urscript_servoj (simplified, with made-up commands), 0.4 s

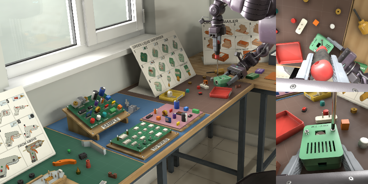R joints 61 46 -121 84 13 25 -125, 454 -67 757, 20 87 -45, 97 -23 -1, 66. L joints 105 1 -112 79 -71 19 5, 490 -42 950, -1 -1 -100, 28 -96 0, 33. Torso joints 742. Base. Camera -827 1508 1478, 75 -56 -36, -62 -78 -6
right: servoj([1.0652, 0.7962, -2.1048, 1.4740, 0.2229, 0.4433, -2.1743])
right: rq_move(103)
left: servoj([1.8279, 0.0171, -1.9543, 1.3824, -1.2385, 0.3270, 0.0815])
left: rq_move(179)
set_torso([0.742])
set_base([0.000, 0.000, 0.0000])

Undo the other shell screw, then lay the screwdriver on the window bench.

right: servoj([1.0681, 0.7983, -2.1052, 1.4774, 0.2214, 0.4424, -2.1742])
right: rq_move(126)
left: servoj([1.8188, 0.0342, -1.9423, 1.4055, -1.2481, 0.3098, 0.9790])
left: rq_move(202)
set_torso([0.741])
